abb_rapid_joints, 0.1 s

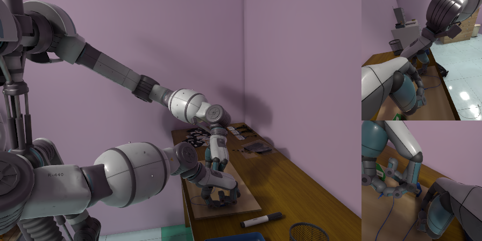R joints 44 40 -67 96 17 -49 62, 664 -119 11, 6 12 -99, 99 10 8, 2, tips 24 41 133, 27 71 136, 9 55 81. L joints 56 27 -68 75 94 -59 -34, 622 -18 52, -35 -13 -93, -34 94 -1, 0, tips 24 -49 133, 29 -65 136, 9 -56 78. Torso joints 564. Base. Camera 606 -849 535, -8 96 -28, 99 6 -8
T_ROB_R: MoveAbsJ [43.8,40.3,-66.5,96.1,16.9,-49.2,61.8], vmax, fine, tool0;
T_ROB_R: g_MoveTo 2.1;
T_ROB_R: Set_thumb [24.2,40.7,133.4];
T_ROB_R: Set_index [27.0,71.3,136.1];
T_ROB_R: Set_middle [8.7,55.3,81.2];
T_ROB_L: MoveAbsJ [55.8,27.2,-67.8,74.9,93.7,-58.9,-34.2], vmax, fine, tool0;
T_ROB_L: g_MoveTo 0.0;
T_ROB_L: Set_thumb [24.5,-48.7,133.0];
T_ROB_L: Set_index [28.5,-65.4,136.1];
T_ROB_L: Set_middle [8.7,-55.8,78.4];
Set_torso [563.8];
Set_base [0.0,0.0,0.0];

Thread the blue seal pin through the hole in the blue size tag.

T_ROB_R: MoveAbsJ [43.7,40.3,-66.5,96.1,16.9,-49.1,61.8], vmax, fine, tool0;
T_ROB_R: g_MoveTo 0.0;
T_ROB_R: Set_thumb [24.3,44.9,131.4];
T_ROB_R: Set_index [27.5,67.9,133.9];
T_ROB_R: Set_middle [8.7,54.7,83.7];
T_ROB_L: Set_thumb [25.0,-55.5,130.0];
T_ROB_L: Set_index [29.4,-58.4,131.5];
T_ROB_L: Set_middle [8.7,-56.0,78.3];
Set_base [0.0,0.1,0.0];
